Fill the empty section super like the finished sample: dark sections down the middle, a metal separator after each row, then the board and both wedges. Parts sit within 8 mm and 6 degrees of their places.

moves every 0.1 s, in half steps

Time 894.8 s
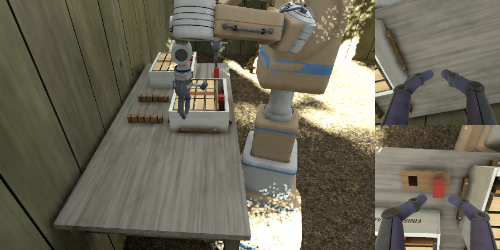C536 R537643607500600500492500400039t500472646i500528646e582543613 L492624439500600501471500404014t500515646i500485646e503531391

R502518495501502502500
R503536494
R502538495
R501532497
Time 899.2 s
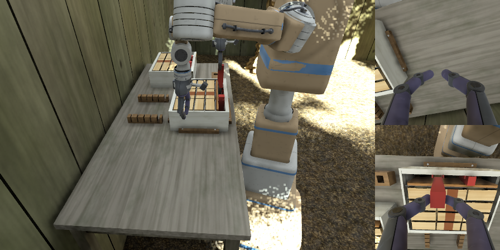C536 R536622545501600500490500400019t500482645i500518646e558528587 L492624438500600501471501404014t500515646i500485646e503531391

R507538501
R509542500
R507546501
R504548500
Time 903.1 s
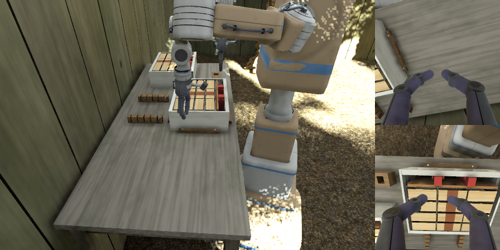C536 R537623545501600500490500400036t500473646i500526647e558528587 L492624438500600501471501404014t500515646i500485646e503531391

hold
hold
hold
hold
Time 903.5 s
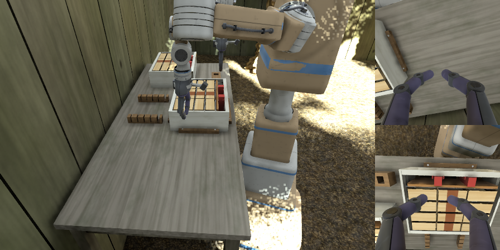C536 R537623545501600500490500400036t500473646i500526647e558528587 L492624438500600501471501404014t500515646i500485646e503531391

done
